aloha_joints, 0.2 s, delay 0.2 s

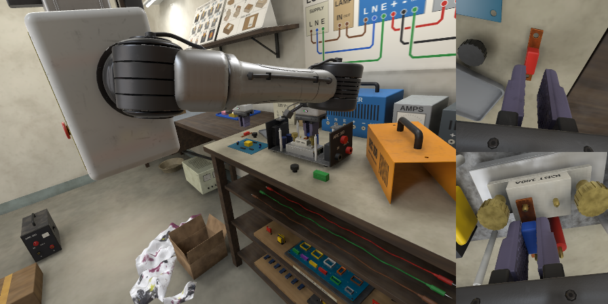R joints 77 13 -87 66 78 -85 50, 620 -50 83, 0 -1 -100, -5 100 -1, 13. L joints 74 44 -87 72 82 -79 31, 614 351 62, 0 0 -100, -5 100 0, 16. Torso joints 320. Base. Camera -73 -613 395, 47 80 -37, 82 -55 -16
[1.299, 0.776, -1.524, 1.260, 1.432, -1.377, 0.545, 0.17, 1.340, 0.231, -1.526, 1.155, 1.369, -1.479, 0.878, 0.13, 0.320, 0.000, 0.000, 0.000]

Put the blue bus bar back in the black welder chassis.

[1.299, 0.776, -1.524, 1.261, 1.432, -1.377, 0.545, 0.17, 1.338, 0.229, -1.526, 1.152, 1.366, -1.477, 0.877, 0.00, 0.320, 0.000, 0.000, 0.000]
